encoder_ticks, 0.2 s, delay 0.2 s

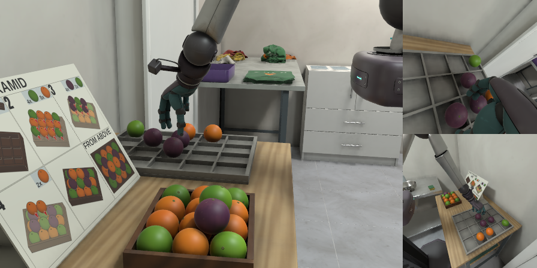R joints 3 52 1 102 87 -27 -46, 573 -90 933, -1 0 -100, 65 -76 -1, 65, tips 15 7 124, 24 87 126, 7 87 125, -10 40 66, -22 39 60. Torso joints 830. Base. Camera 306 929 1205, 18 -95 -27, -98 -19 1
2081,2645,2061,3211,3033,1743,1523,65,15,7,124,24,87,126,7,87,125,-10,40,66,-22,39,60,830,0,0,2048

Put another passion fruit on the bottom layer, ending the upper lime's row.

2081,2660,2055,3203,3012,1746,1546,65,15,7,124,24,87,126,7,87,125,-10,40,66,-21,39,60,830,0,0,2048
